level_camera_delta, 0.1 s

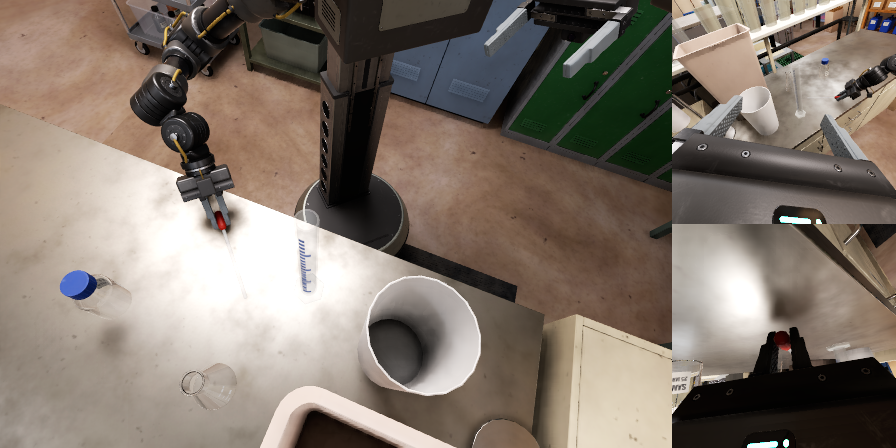R -225 727 371, 25 76 -60, 92 1 40, 17. L 276 291 411, -70 37 -61, -48 38 79, 110. Camera 753, 5 89 45, 100 -6 0

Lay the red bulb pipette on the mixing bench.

R501505500500500500496 L500499500500500500500
